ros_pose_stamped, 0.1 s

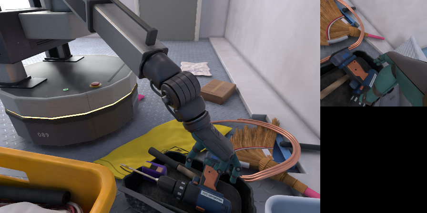R 621 -484 168, -12 -14 -98, 98 -18 -10, 93, tips 15 -10 122, 24 103 119, 6 105 123, -9 31 78, -18 32 71. Camera 535 -839 559, -11 86 -50, 99 12 -1
pose: {position: {x: 0.6215, y: -0.4844, z: 0.1678}, orientation: {x: 0.762, y: 0.641, z: -0.090, w: 0.013}}
gripper: {position: 0.0931}
thumb: {thumb_x: 0.0150, thumb_y: -0.0099, thumb_z: 0.1220}
index: {index_x: 0.0239, index_y: 0.1032, index_z: 0.1191}
middle: {middle_x: 0.0061, middle_y: 0.1051, middle_z: 0.1229}
ring: {ring_x: -0.0087, ring_y: 0.0313, ring_z: 0.0784}
little: {little_x: -0.0185, little_y: 0.0322, little_z: 0.0706}

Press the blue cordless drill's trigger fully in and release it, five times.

pose: {position: {x: 0.6300, y: -0.4769, z: 0.1382}, orientation: {x: 0.761, y: 0.641, z: -0.095, w: 0.016}}
thumb: {thumb_x: 0.0148, thumb_y: -0.0097, thumb_z: 0.1220}
index: {index_x: 0.0239, index_y: 0.1033, index_z: 0.1191}
middle: {middle_x: 0.0054, middle_y: 0.1051, middle_z: 0.1229}
ring: {ring_x: -0.0090, ring_y: 0.0316, ring_z: 0.0785}
little: {little_x: -0.0181, little_y: 0.0322, little_z: 0.0707}
